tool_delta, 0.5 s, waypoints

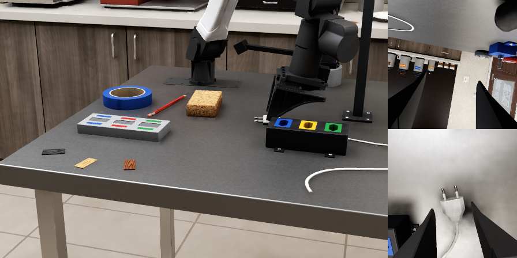R 155 363 1095, -19 98 2, 12 0 99, 54. L 545 275 1003, -23 45 -86, 96 -1 -27, 75. Camera 390, 0 34 94, 100 0 0

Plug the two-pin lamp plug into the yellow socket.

R496499500500530500500
